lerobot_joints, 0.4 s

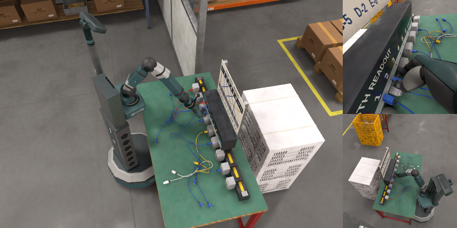R joints 48 26 120 -5 86, 467 -399 155, 76 5 -64, -31 -84 -44, 1, tips 17 37 124, 16 59 125, 7 45 63. Torso joints 628. Base. Camera -459 -1355 1874, 33 51 -80, 82 -57 -2
{"j1.pos": 47.9, "j2.pos": 25.8, "j3.pos": 119.8, "j4.pos": -4.6, "j5.pos": 86.4, "grip.pos": 1, "thumb_x.pos": 16.9, "thumb_y.pos": 36.5, "thumb_z.pos": 123.8, "index_x.pos": 16.0, "index_y.pos": 58.8, "index_z.pos": 124.8, "middle_x.pos": 6.7, "middle_y.pos": 45.4, "middle_z.pos": 62.7, "t1.pos": 628.3, "forward.pos": 0.0, "left.pos": 0.0, "turn_left.pos": 0.0}

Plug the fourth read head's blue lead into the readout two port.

{"j1.pos": 47.5, "j2.pos": 26.3, "j3.pos": 119.0, "j4.pos": -4.6, "j5.pos": 86.4, "grip.pos": 0, "thumb_x.pos": 21.0, "thumb_y.pos": 68.2, "thumb_z.pos": 108.2, "index_x.pos": 22.8, "index_y.pos": 26.9, "index_z.pos": 107.3, "middle_x.pos": 6.6, "middle_y.pos": 45.4, "middle_z.pos": 62.9, "t1.pos": 628.3, "forward.pos": 0.0, "left.pos": 0.0, "turn_left.pos": 0.0}
